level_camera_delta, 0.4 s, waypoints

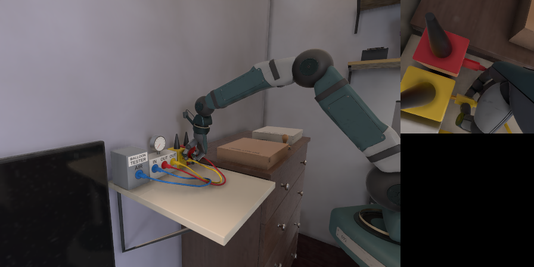R -54 267 776, -63 74 -22, 59 65 47, 1, tips 16 34 106, 19 56 108, 6 45 62. Base. Camera 298, 0 19 98, 100 0 0

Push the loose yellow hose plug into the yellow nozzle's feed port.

R496499502502507505499t503517490i503483490m500499501 B500500500
